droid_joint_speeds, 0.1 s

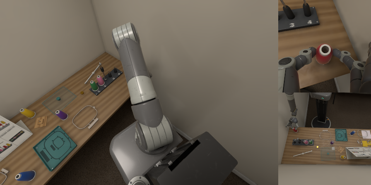R joints 16 61 -20 113 -25 -55 128, 620 -267 97, 69 -5 -72, -4 -100 3, 39, tips 0 -33 176, 30 112 167, 0 30 178, -30 112 167. Torso joints 906. Base. Head -36 58. Camera -4 115 981, 43 -31 -85, -59 -81 0

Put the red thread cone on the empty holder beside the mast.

[-0.02, -0.42, -0.02, 0.26, -0.35, 0.09, 0.04, 0.84, 0.000, 0.000, 0.000, 0.000, 0.000, 0.000, 0.000, 0.000, 0.000, 0.000, 0.000, 0.000, 0.000, 0.000, 0.000, 0.00, 0.00, 0.00]
